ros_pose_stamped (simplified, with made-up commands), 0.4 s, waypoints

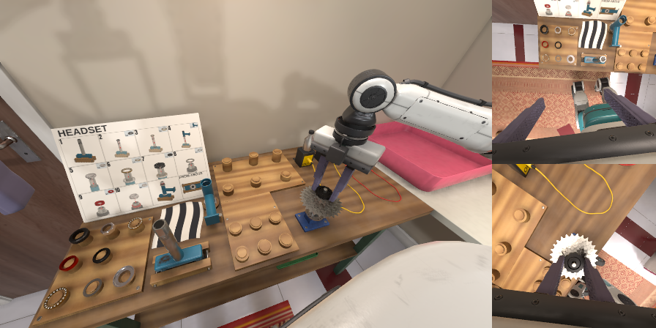R 315 -370 137, 0 0 -100, -97 -25 0, 42. L 303 153 385, 0 0 -100, 0 -100 0, 128. Base. Camera 145 -39 482, 68 -35 -64, -46 -89 0
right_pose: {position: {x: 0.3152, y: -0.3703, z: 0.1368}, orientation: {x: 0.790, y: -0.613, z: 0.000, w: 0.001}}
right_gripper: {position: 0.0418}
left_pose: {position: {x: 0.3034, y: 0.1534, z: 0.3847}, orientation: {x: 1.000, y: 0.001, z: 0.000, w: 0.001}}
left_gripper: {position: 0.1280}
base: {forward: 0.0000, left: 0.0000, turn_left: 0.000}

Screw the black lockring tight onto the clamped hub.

right_pose: {position: {x: 0.3163, y: -0.3708, z: 0.1367}, orientation: {x: 0.463, y: -0.886, z: -0.001, w: 0.001}}
right_gripper: {position: 0.0318}
left_pose: {position: {x: 0.3038, y: 0.1536, z: 0.3843}, orientation: {x: 1.000, y: 0.001, z: 0.000, w: 0.001}}
base: {forward: -0.0002, left: 0.0000, turn_left: 0.000}
